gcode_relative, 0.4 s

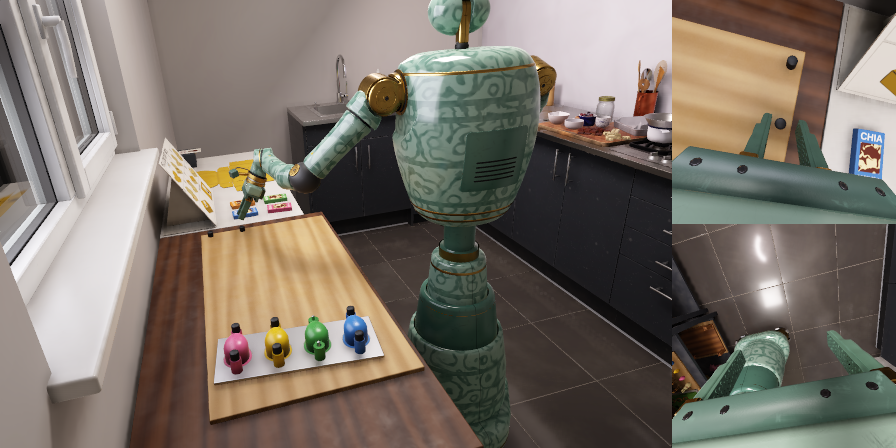R 434 -279 104, 0 0 -100, 0 -100 0, 110. L 353 651 75, -1 50 -87, 100 1 -1, 33. Base. Camera -1223 703 695, 89 -22 -40, -27 -96 -6

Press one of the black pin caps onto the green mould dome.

T2 G91 G1 X-0.9 Y1.3 Z-17.9
